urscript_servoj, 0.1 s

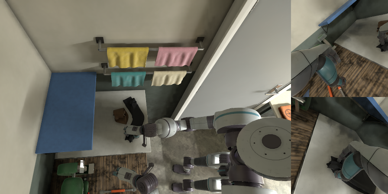R joints 31 15 -20 121 -3 -97 36, 636 -155 922, 4 -1 -100, 97 -26 4, 36, tips 21 29 154, 30 85 155, 6 87 155. L joints 63 47 -50 127 37 -86 52, 627 133 1041, 6 -1 -100, -98 16 -6, 62, tips 21 -17 153, 30 -99 154, 6 -99 154. Torso joints 525. Base. Camera 587 229 2227, -1 -49 -87, -99 -13 8
servoj([0.5381, 0.2666, -0.3456, 2.1154, -0.0558, -1.6983, 0.6222]) # right
rq_move(177) # right
set_thumb([0.021, 0.029, 0.154]) # right
set_index([0.030, 0.085, 0.155]) # right
set_middle([0.006, 0.087, 0.155]) # right
servoj([1.0921, 0.8255, -0.8713, 2.2239, 0.6420, -1.4999, 0.9054]) # left
rq_move(122) # left
set_thumb([0.021, -0.017, 0.153]) # left
set_index([0.030, -0.099, 0.154]) # left
set_middle([0.006, -0.099, 0.154]) # left
set_torso([0.525])
set_base([0.000, 0.000, 0.0000])

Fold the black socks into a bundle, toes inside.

rq_move(198) # right
set_thumb([0.021, 0.034, 0.154]) # right
set_index([0.030, 0.079, 0.155]) # right
set_middle([0.006, 0.082, 0.155]) # right
rq_move(123) # left
set_thumb([0.022, -0.016, 0.153]) # left
set_base([0.000, 0.000, 0.0001])
